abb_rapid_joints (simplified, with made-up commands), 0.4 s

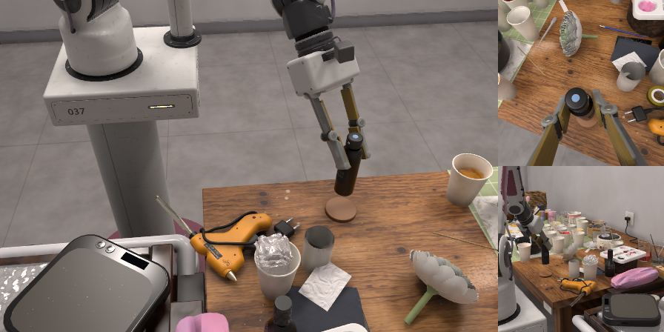R joints -60 29 119 -95 19 -59, 388 457 148, 54 29 -79, 48 -88 0, 34. Camera 952 226 677, -72 7 -69, 10 100 0
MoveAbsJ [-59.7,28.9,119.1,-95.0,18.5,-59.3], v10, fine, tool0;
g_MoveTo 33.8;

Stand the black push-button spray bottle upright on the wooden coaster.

MoveAbsJ [-59.8,32.6,120.3,-110.6,19.3,-43.0], v200, fine, tool0;
g_MoveTo 28.2;
